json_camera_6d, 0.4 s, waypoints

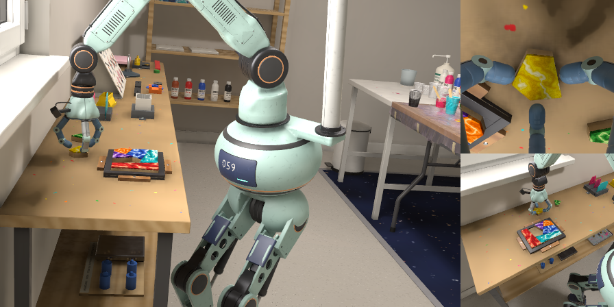R -411 -13 1624, -10 95 28, -42 -30 86, 48, tips 0 -32 133, 28 16 133, -28 16 132. Base. Camera 499, 10 -96 -28
{"arm": {"position": [-0.411, -0.013, 1.624], "rotation": [-0.899, 0.032, -0.436, -0.425, -0.296, 0.856], "gripper": 0.048, "thumb": [0.000, -0.032, 0.133], "index": [0.028, 0.016, 0.133], "middle": [-0.028, 0.016, 0.132]}, "base": [0.000, 0.000, 0.000]}

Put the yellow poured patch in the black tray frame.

{"arm": {"position": [-0.412, -0.010, 1.625], "rotation": [-0.899, 0.029, -0.437, -0.426, -0.296, 0.855], "gripper": 0.043, "thumb": [0.000, -0.027, 0.133], "index": [0.024, 0.014, 0.132], "middle": [-0.024, 0.014, 0.132]}, "base": [0.000, 0.000, 0.000]}
